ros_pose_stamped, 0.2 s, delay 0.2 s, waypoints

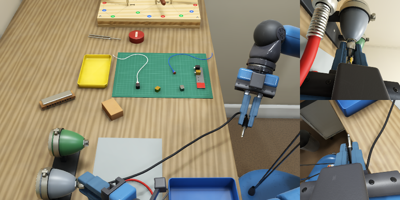R 333 -3 83, 30 70 -64, 92 -40 0, 11. L 708 151 72, 74 -66 -16, -1 -25 97, 18. Base. Camera 593 554 709, -3 -71 -70, -100 4 0
right_pose: {position: {x: 0.3331, y: -0.0027, z: 0.0826}, orientation: {x: -0.758, y: -0.498, z: -0.353, w: 0.232}}
right_gripper: {position: 0.0115}
left_pose: {position: {x: 0.7080, y: 0.1509, z: 0.0718}, orientation: {x: 0.723, y: 0.242, z: 0.320, w: 0.562}}
left_gripper: {position: 0.0180}
base: {forward: 0.0000, left: 0.0000, turn_left: 0.000}

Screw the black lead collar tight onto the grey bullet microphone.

right_pose: {position: {x: 0.3319, y: -0.0035, z: 0.0830}, orientation: {x: -0.762, y: -0.490, z: -0.355, w: 0.232}}
right_gripper: {position: 0.0000}
left_pose: {position: {x: 0.7071, y: 0.1493, z: 0.0724}, orientation: {x: 0.857, y: 0.119, z: 0.390, w: 0.316}}
left_gripper: {position: 0.0080}
base: {forward: 0.0000, left: 0.0000, turn_left: -0.001}
